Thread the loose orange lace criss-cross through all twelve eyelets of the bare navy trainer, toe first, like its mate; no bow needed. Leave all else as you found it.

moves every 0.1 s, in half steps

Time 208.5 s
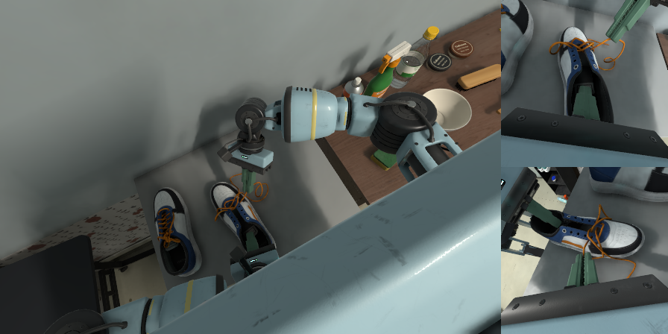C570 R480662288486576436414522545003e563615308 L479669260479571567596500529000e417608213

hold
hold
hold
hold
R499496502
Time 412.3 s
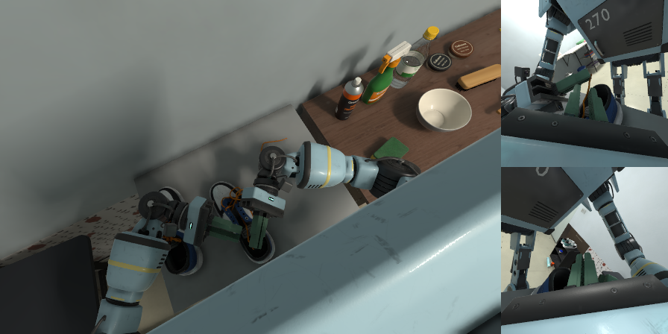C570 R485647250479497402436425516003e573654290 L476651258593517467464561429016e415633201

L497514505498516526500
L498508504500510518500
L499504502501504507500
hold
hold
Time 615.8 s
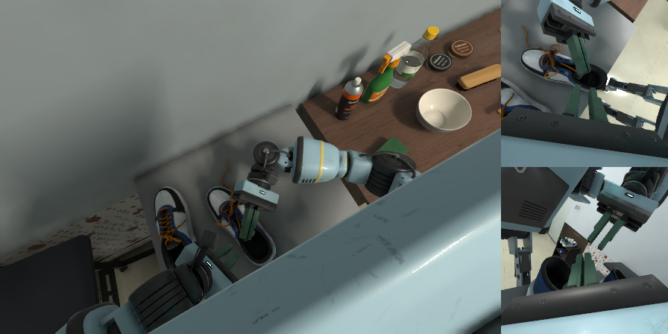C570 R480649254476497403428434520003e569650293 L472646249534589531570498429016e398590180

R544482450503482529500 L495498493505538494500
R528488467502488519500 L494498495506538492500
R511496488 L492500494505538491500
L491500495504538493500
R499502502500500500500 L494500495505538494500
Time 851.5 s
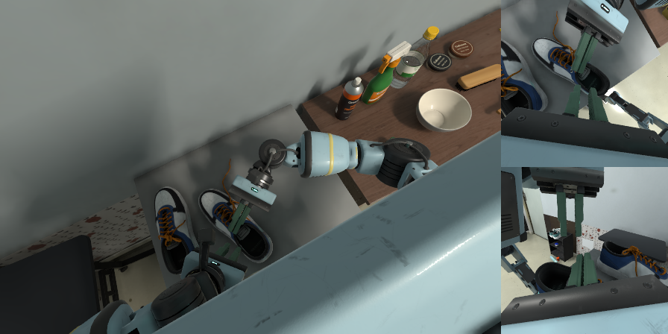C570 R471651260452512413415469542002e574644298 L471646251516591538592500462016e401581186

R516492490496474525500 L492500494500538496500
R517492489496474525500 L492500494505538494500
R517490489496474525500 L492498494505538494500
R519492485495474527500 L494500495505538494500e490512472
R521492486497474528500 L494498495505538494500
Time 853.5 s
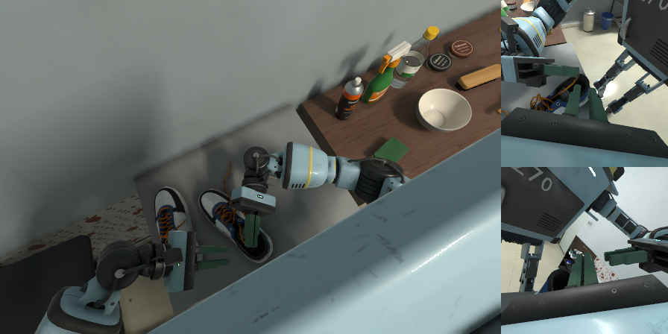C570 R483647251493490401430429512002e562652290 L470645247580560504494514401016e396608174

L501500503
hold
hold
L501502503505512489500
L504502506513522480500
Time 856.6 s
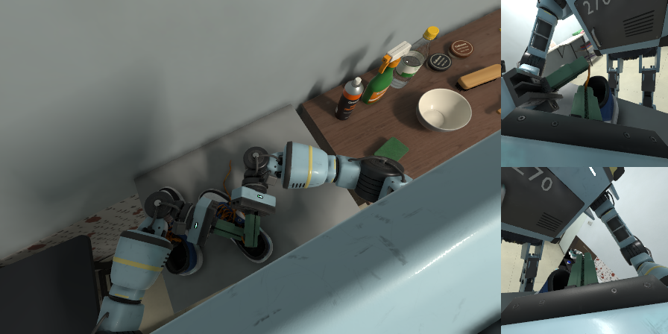C570 R483647251493490401430429512002e563651290 L477658258592523468461555426003e416633201

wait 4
R500500500502500501514
hold
hold
hold
R501502512501500498484
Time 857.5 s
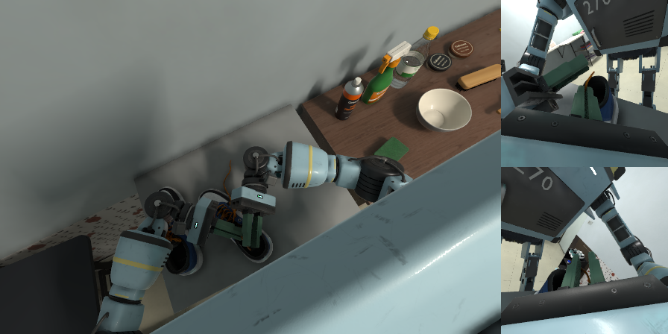C570 R483647251493490401430429512016e562651290 L477658258592523468461555426003e416633201

R503504533505500496500
R505504543510504489500 L499494502496492498500
R502504535519510481500 L495484504491478495500
R502504521525512477500 L491478504488468494500e467500454
R503500515526512475500 L487476504488466494500
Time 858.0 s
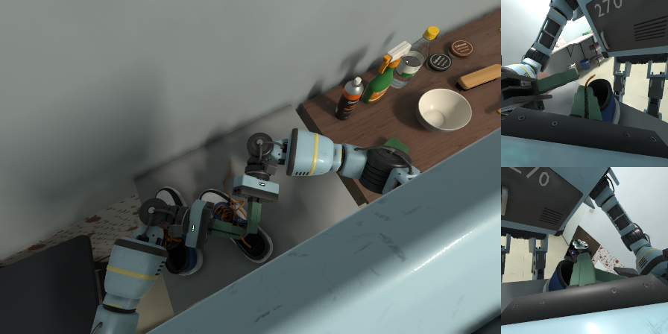C570 R484648259488504401423437507000e566646295 L476655259596519480473552419003e412633195

R503498515526512475500 L487476504486466493500
R502494517527512473500 L487476504486466493500
R503494515527512473500 L487478504486466493500
R504494513526512475500 L485478503486466493500
R504494513526512475500 L483482502486466493500
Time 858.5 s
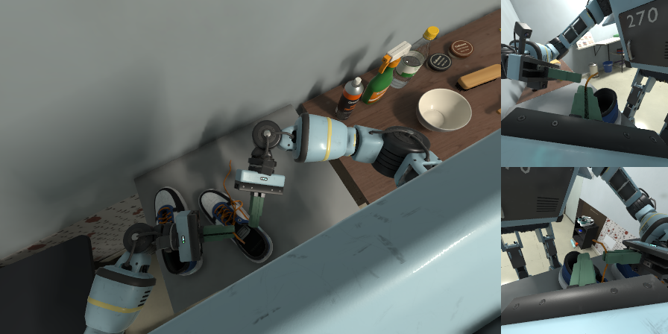C570 R485647263481532407410456503000e571636302 L473649260599512509503542409003e405633180

R504494513526512475500 L483484502486466493500
R503492511526512475500 L483486502486466493500
R503492511526512475500 L481484502486466493500e482484443
R503492511526512475500 L479484498486464493500
R503494511527512473500e494448517 L476482499485466494500
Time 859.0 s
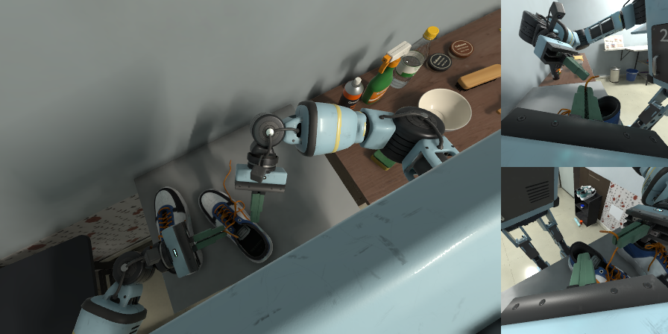C570 R486645266482558421403477505000e572624307 L468645261592509539535529411003e400630165

R504496509527512473500 L475480501486466493500
R504496509526512475500 L472474501486466493500
R504498506525512477500 L467468503486466493500
R502500505523516478500 L461460507488466494500
R500502504519522481500 L454452510488466494500
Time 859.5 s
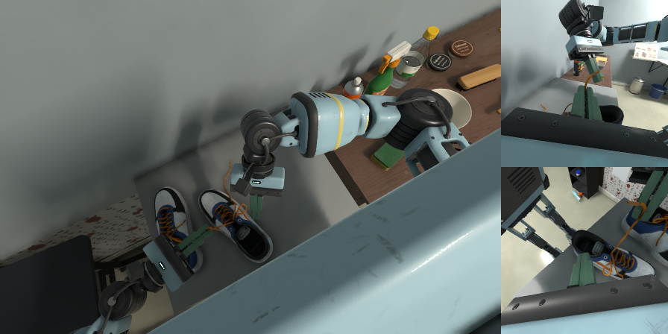C570 R487644268489578439401497515000e569613310 L459637262575510565563515424003e397623152

R496502503513530489500 L450446510486466493500
R494502499510534494500 L447436507485466494500
R494502499507536495500 L443424502485466494500
R492500498507538495500 L445422498488470494500
R490502497507538495500 L454436497491478495500
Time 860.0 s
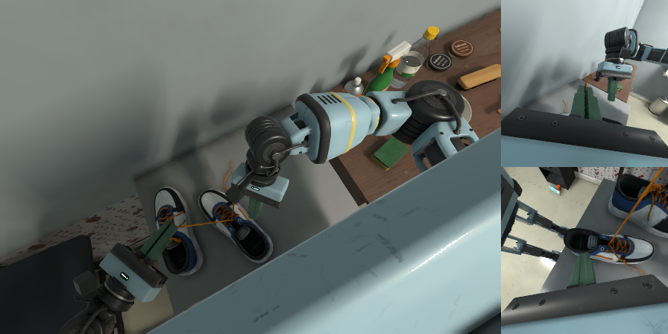C570 R485645268478585452411503545000e572609311 L444619263553516584584502446003e394604143

R488502496507538495500 L471458496495488497500
R488502496506538496500 L488480498
R489502495508538497500e504478502 L496496500498498499500
R489504495509538496500
R491502495507536495500 L500500500
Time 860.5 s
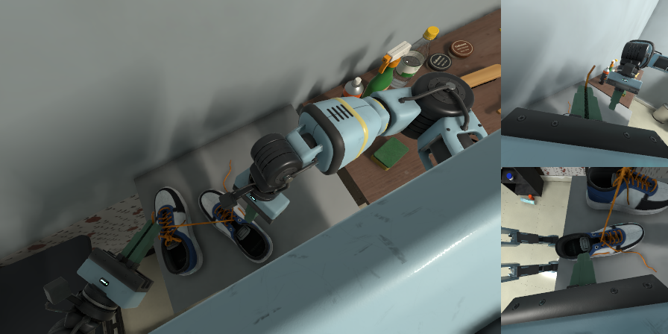C570 R482645267468589468432501573000e572605311 L440613263548518586588500452003e395597141

R491504495507536495500
R490500497504538500500
R489500495501538507500
R489502495499536511500
R488502494500536513500
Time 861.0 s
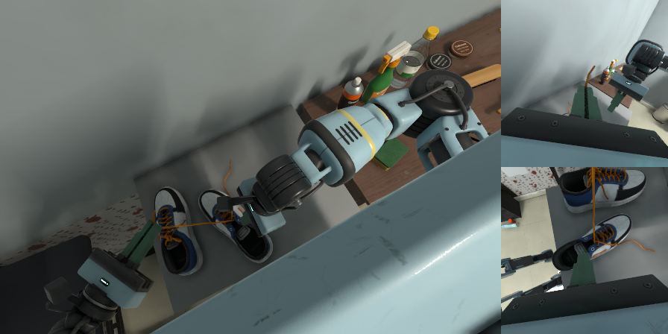C570 R479646265457589483460498592000e571604311 L440614263548518586588499452003e394597141

R488502494499536515500
R488504494499536515500
R488506494498536512500
R488506494498536512500e485514499
R489506495500536513500
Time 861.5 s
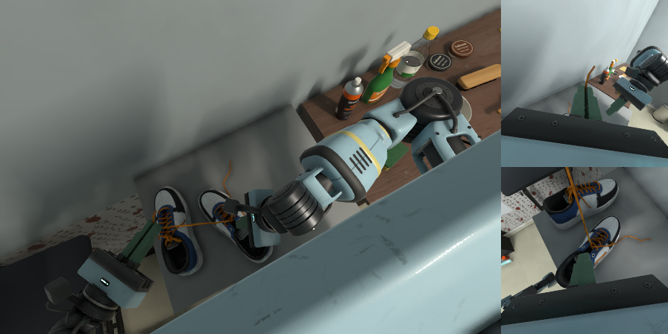C570 R476647264443582499493496600000e569608310 L440614263548518586588499452003e394597141

R491508495500536513500
R493510496499536515500
R496512495499536515500
R496514494500536513500
R498516495500536513500
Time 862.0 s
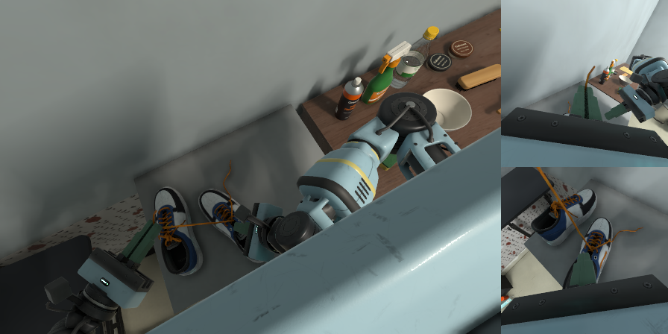C570 R474650263436574519527498596000e562616308 L440614263548518586588499452003e394597141

R503530495499528511500e480534485
R508554493e497536487
R510556494
R506532496
R501506498
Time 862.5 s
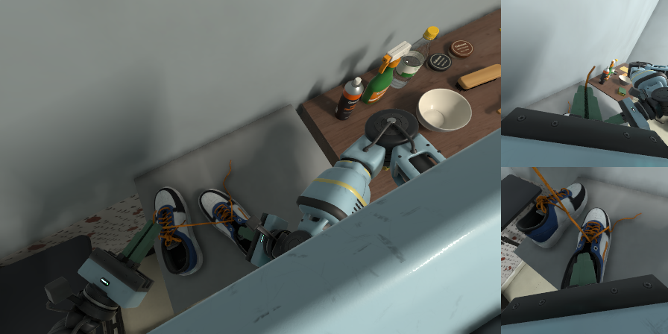C570 R476660261435572527539500592000e561625305 L440614263548518586588499452003e394597141

hold
hold
hold
hold
L498498499
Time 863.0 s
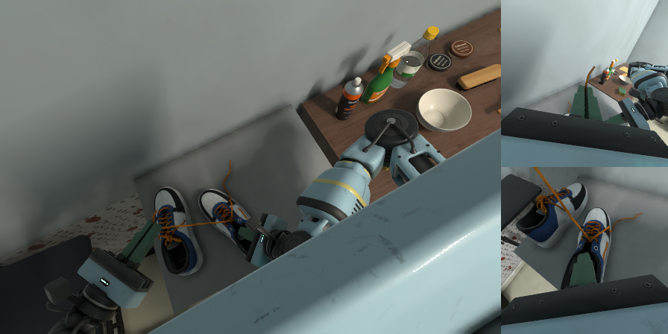C570 R476660261436572527539500592000e561625305 L440614263548518586588499452003e394597141

L498496499
L496492500
L496492500
L502502501
hold
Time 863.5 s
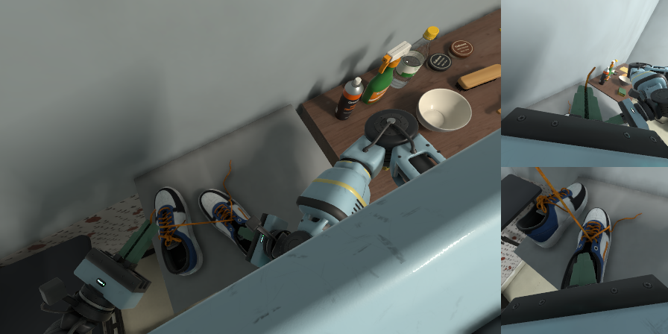C570 R476660261436572527539500592000e561625305 L440613262548518586588499452003e395597141

hold
hold
hold
hold
hold
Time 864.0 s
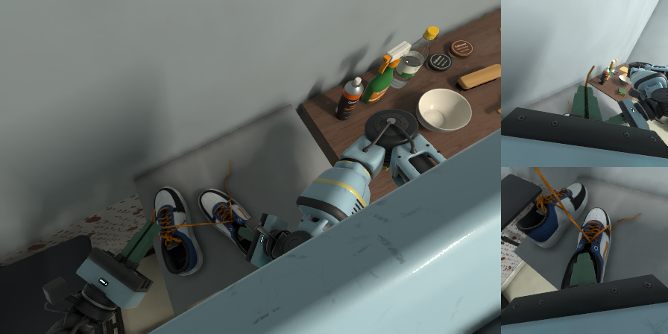C570 R476660261436572527539500592000e561625305 L440613263548518586588499452003e394597141

hold
L501550498488504510500
L503596499476510517500
L503610499469512520500
L505602498469510520500
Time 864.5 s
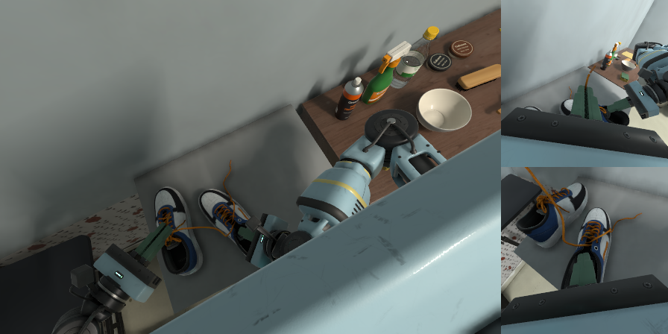C570 R476660261436572527539500592000e561625305 L441629262550534580585501447003e394595145

L508590497469510520500
L508578497468510522500
L511564497468512522500e507438564
L514554494470512523500e511438566
L530544486473514522500e516446565
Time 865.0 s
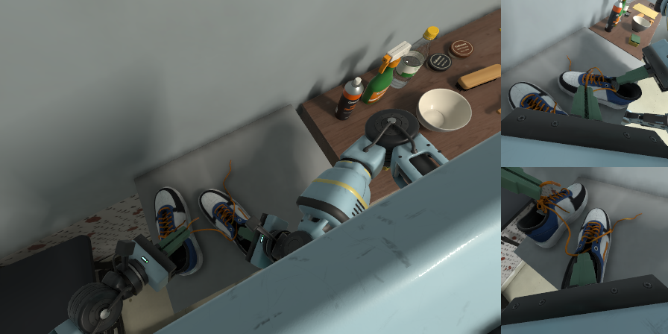C570 R475660261435571527539500592000e561624305 L443649261547563561579501438003e395582161

L540538483473514522500e519454564
L540524484472514524500e517466558
L531522487470514523500e517482558
L521510495471514521500e520480557
L516512495468512518500e526476563
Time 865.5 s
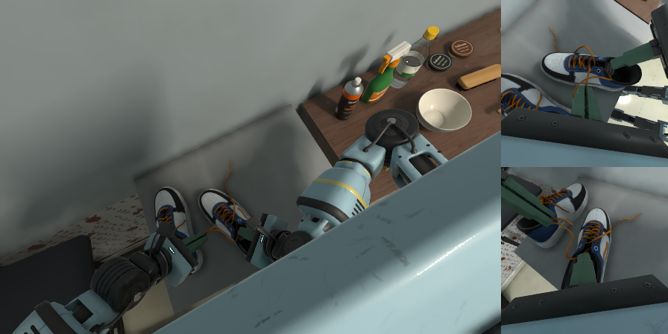C570 R476660261436572527539500592000e561625305 L451656257538585536570498429003e400574176

L512504499468512518500
L510504498468512518500
L506506496468512518500
L504504497468510519500
L503502499468510519500
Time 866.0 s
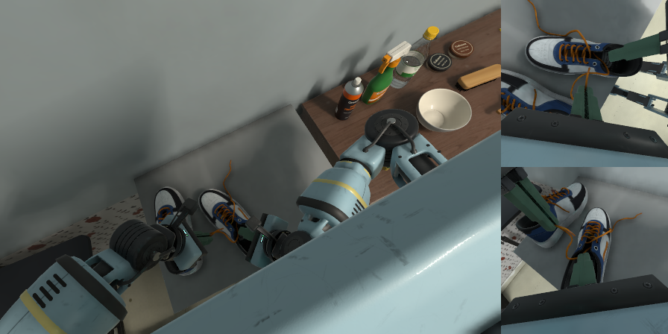C570 R476660261436572527539500592000e561624305 L453657257527596509564489424003e408569193

L502502501468512518500
L496502503468512518500
L494502504471510517500
L496500503481506511500
hold
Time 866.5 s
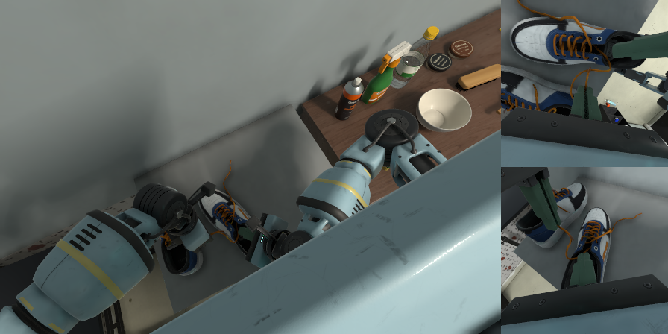C570 R476660261436572527539500592000e561624305 L452657258511597480560477423003e418569207

hold
hold
hold
L497464501514494498500
L495428502528488499500e480446438
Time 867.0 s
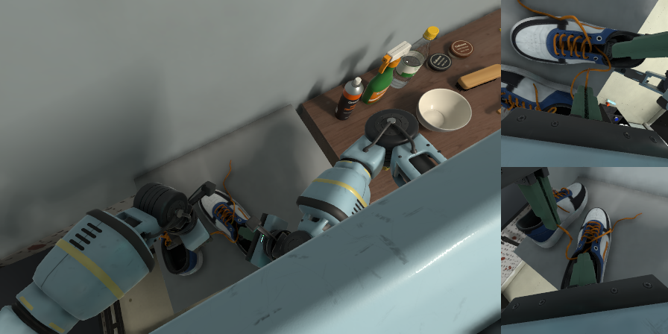C570 R476660261436572527539500592000e561624305 L452656258511597479560477423003e417567205

L488416501533486497500e477442423
L485428499532486494500e467468420
L479440502532484494500e457492417
L472454501530482493500
L460462504526480489500
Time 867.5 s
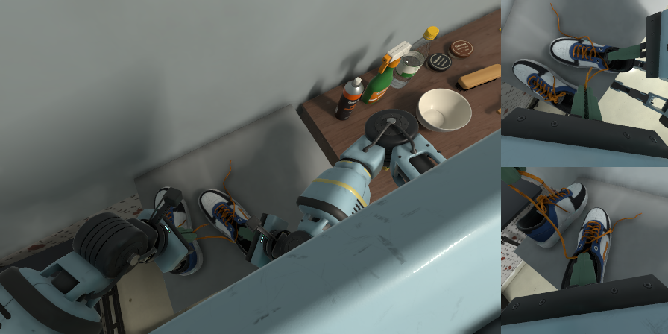C570 R476660261436572527539500592000e561625305 L447636258516598514571499430003e409559184

L446466508523478485500e461528431
L440474512520476483500e460542434
L442484508517474484500e468538443
L456504493505472494500e483520460
L474528476494472504500e492510480
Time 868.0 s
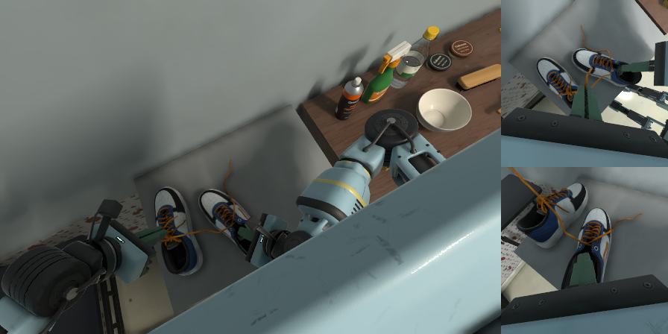C570 R475660261436572527539500592000e561624305 L434631259522592533584500446003e401567168

L491556461485472508500e495510493
L500570453484474510500e496508498
L500554464488482505500
hold
hold
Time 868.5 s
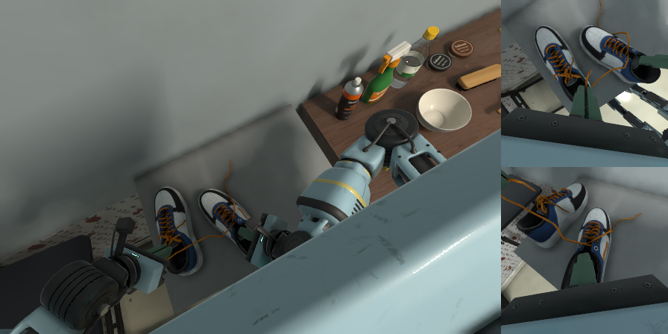C570 R475660261436572527539500592000e561624305 L433643250511596527593500464003e400569167

hold
hold
hold
L483496516508504497500
L467494530517508493500
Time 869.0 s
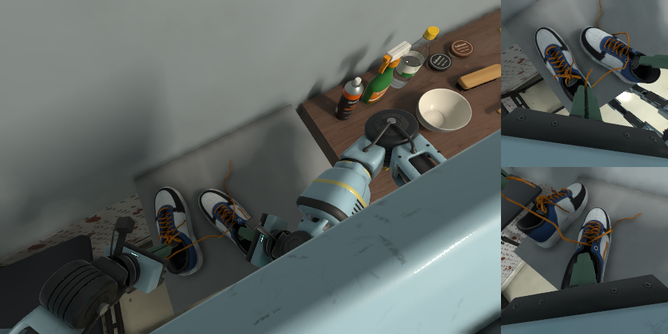C570 R476660261435572527539500592000e561624305 L431643252512595529593500463003e399569166

L461494536521510490500
L466496534522510491500
L471496535520510492500
L476496533518508491500
L481496533515508492500
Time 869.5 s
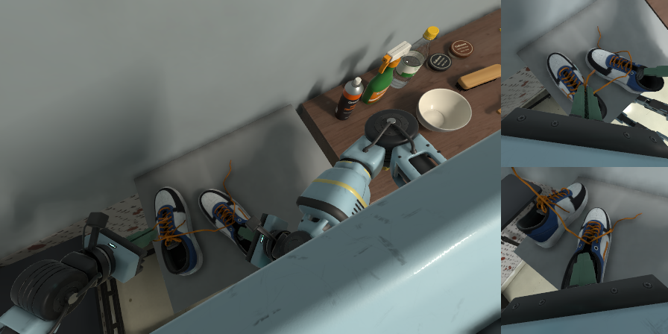C570 R476660261436572527539500592000e561624305 L423642261522587544589500455003e396578163

L485500524513506493500
L505514489497498501500e503494499
L525526452479488510500
L540528435472484515500
L549528431469484516500
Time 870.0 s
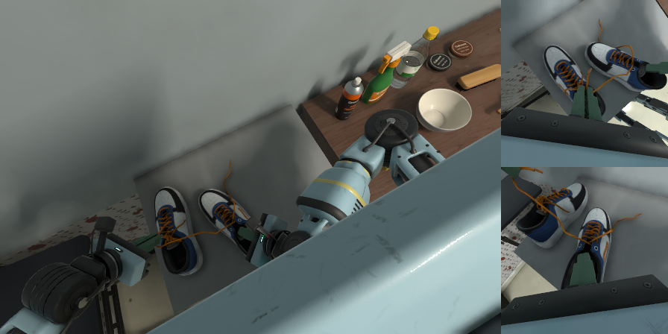C570 R476660261435572527539500592000e561625305 L426646256518591538591500459003e397576163

L560526432469486513500e508480520
L571522437469486511500
L576520458472488510500
L576516483475494510500
L577514504476500508500
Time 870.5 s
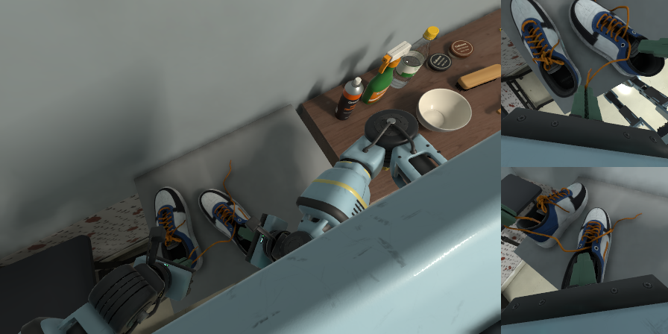C570 R475660261436572527539500592000e561624305 L442651243505598518595500469003e401569176

L574512513477504506500
L554510514479512498500
L528510512480520492500
L507510517480526487500
L498510526480528485500
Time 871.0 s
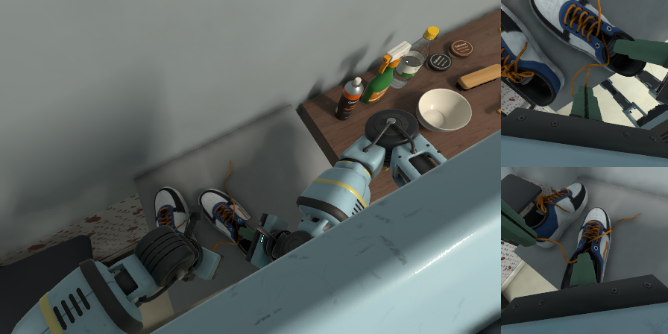C570 R476660261436572527539500592000e561624305 L456654246506600497591493460003e408571194

L494508537480530485500
L491508540481528485500
L493504526488516489500
L496502507
hold
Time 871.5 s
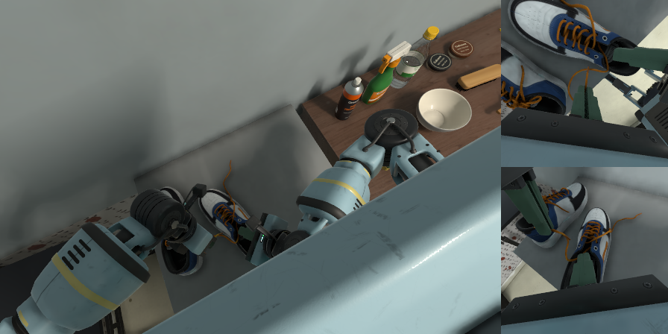C570 R476660261436572527539500592000e561624305 L454656254515597479579476444003e410578202

hold
hold
hold
hold
hold
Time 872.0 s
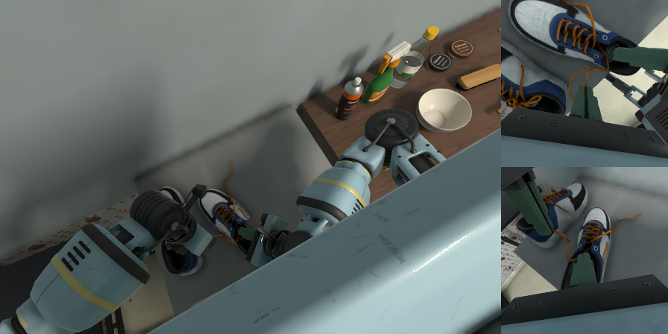C570 R476660261436572527539500592000e561624305 L454656254515597480579476444003e410578201

hold
hold
hold
hold
hold
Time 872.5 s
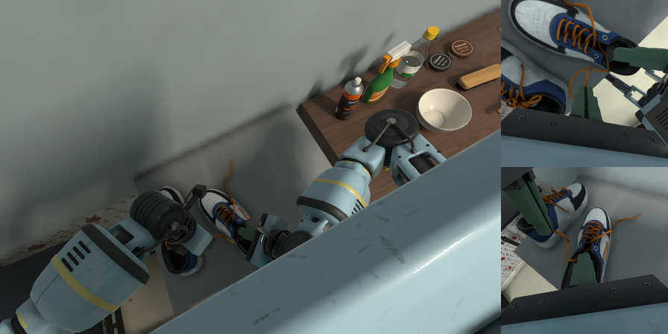C570 R476660261436572527539500592000e561624305 L454656254515597480580476444003e410578201

hold
R501512498 L497502505508510493500e492502489
R503526495 L495502509515520483500
R504526493 L495504511518524478500
R506520492 L495506509520524479500
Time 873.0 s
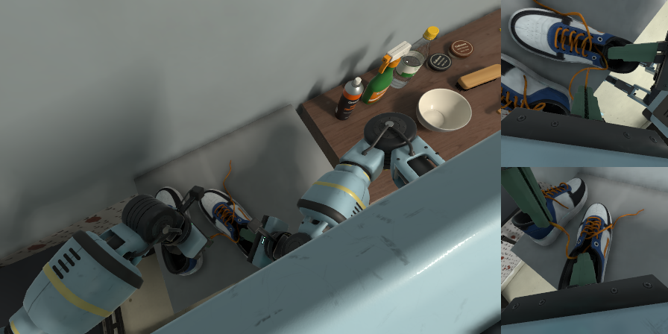C570 R476664260436572527539500592000e562627304 L453656255522596486570474433003e407581198

R505510496 L497508510520524479500
R503504499 L501508512518524478500
L502510510518524478500
L502510510518524478500
L502512510520522479500
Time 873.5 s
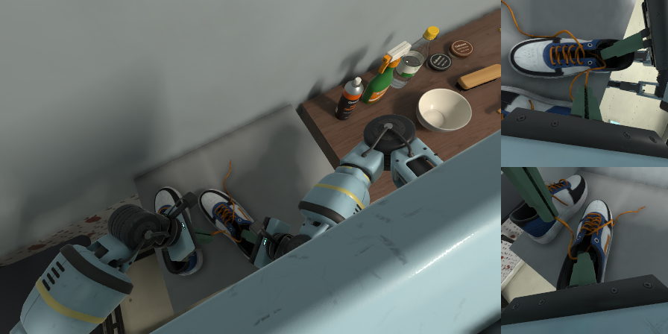C570 R477665260435572527539500592000e562628304 L453659258539592495547475415003e402590192

L504514509517522480500
L504510506511514488500
hold
L500500500501500498500
hold
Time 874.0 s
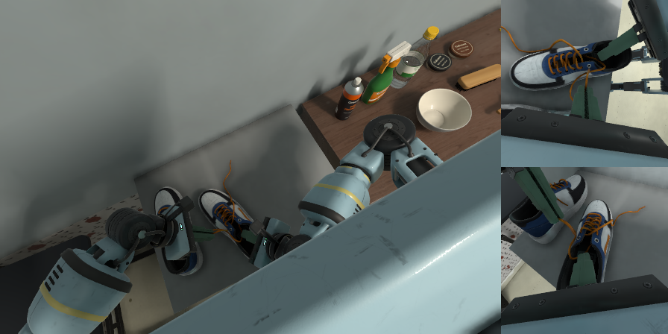C570 R477665260436572527539500592000e562628304 L454661259547588498535479409003e401595190

L500500500
hold
hold
L505500503
L509500505
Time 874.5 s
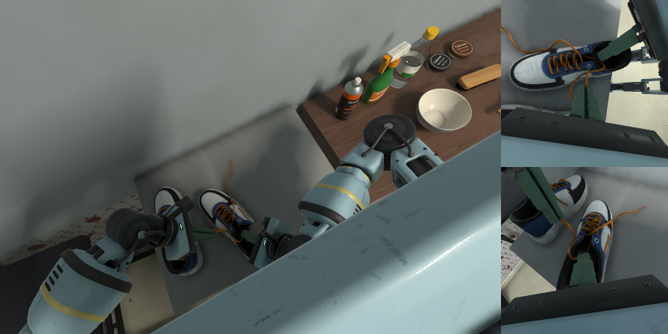C570 R477665260436572527539500592000e562628304 L455661259548588498535479409003e401596190

hold
hold
hold
hold
hold
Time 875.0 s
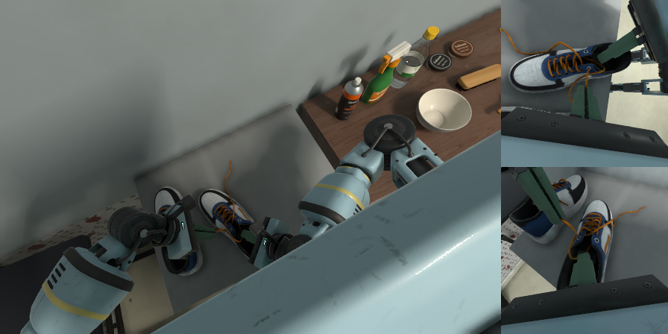C570 R477665260436572527539500592000e562628304 L455661260548588498535479409003e401596191

L500504500
L503508499e501496503
L503508499
L504506500
L506504501
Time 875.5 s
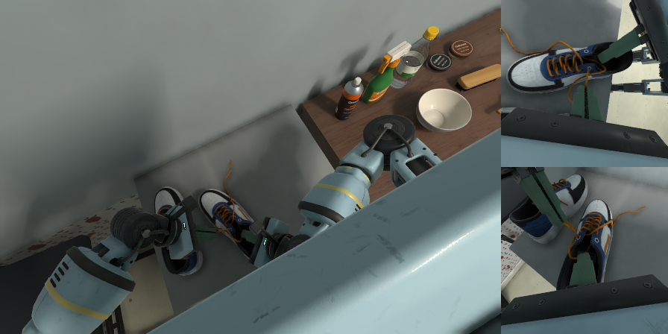C570 R477665260436572527539500592000e562628304 L456662260548588498535479409003e402595191

L507506499
hold
hold
hold
hold
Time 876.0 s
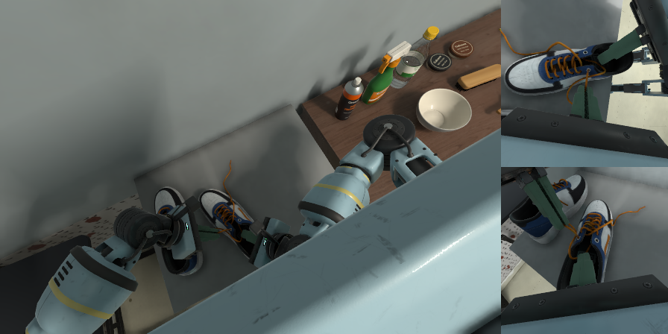C570 R477665260436572527539500592000e562628304 L457663260548588498535479409003e402596192

hold
L505502503
L509504505
L511506505
L509506505502500496500
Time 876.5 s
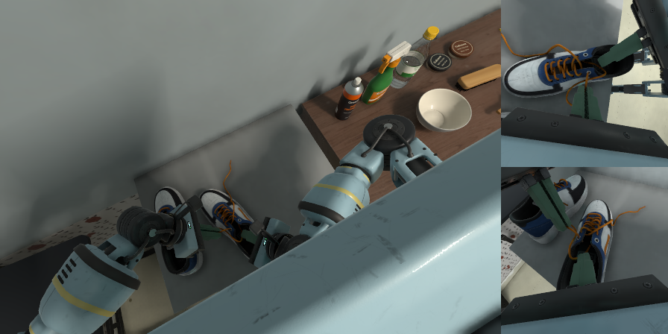C570 R477665260436572527539500592000e562628304 L458664260548588498535479409003e402596193

L508506502503498495500
L509504500502496492500
hold
L502500501501498498500
hold
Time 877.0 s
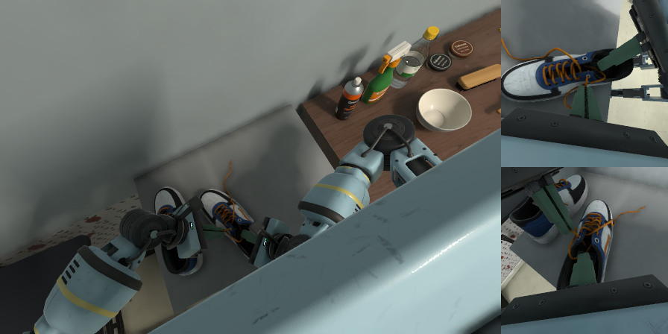C570 R477665260436572527539500592000e562628304 L460665261552586500536478409003e402598192

hold
hold
R508496493500502500500 L502504501505504491500
R514492487 L503506504509506482500
R515490483500502500500 L502504501506504485500
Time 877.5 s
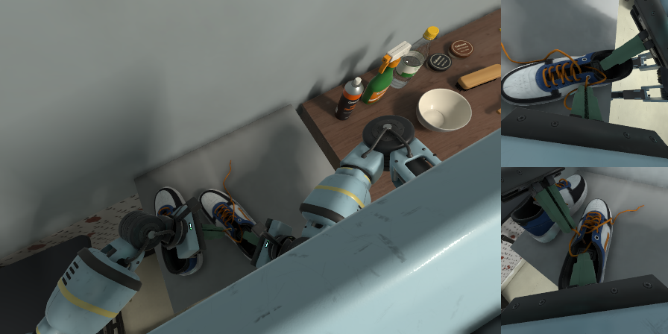C570 R478665259436572527540500592000e562629304 L460665261555583501534479408003e401601191

R512490486
R509494491
R504498497
hold
hold
hold
